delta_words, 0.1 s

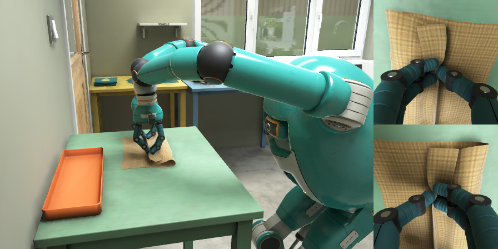R -142 388 1115, 4 100 1, 98 -4 21, 0, tips 0 -10 144, 12 4 146, -12 4 145. L -114 386 975, 4 100 1, -98 4 -21, 0, tips 0 10 145, 12 -5 146, -12 -5 146. Base. Camera 1220, 0 30 95, 100 0 0

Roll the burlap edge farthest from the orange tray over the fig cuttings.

R left 27 up 17 near 4 cw 1 open 31t500484501i500521501m500521501 L left 28 up 18 near 5 tipleft 1 open 31t500516501i500479500m500480501 B500500500
